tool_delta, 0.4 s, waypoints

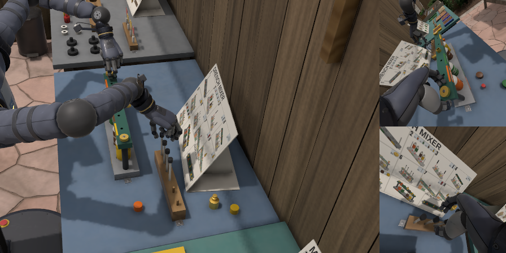R -34 949 1077, 0 100 0, 100 0 -5, 41, tips 15 19 124, 24 75 125, 6 75 125, -10 40 66, -21 39 60. L -275 947 1450, 0 100 0, -45 0 89, 46, tips 15 -16 124, 24 -77 126, 6 -77 125, -10 -41 66, -21 -40 59. Base. Camera 1129, 3 64 77, 100 -5 0

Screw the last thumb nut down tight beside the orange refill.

R500501501500500500500t500500500i500500501m500501500r500500500l500500500 L499499500500500500497t500496500i500505500m500504500r500500500l500500500 B500500500
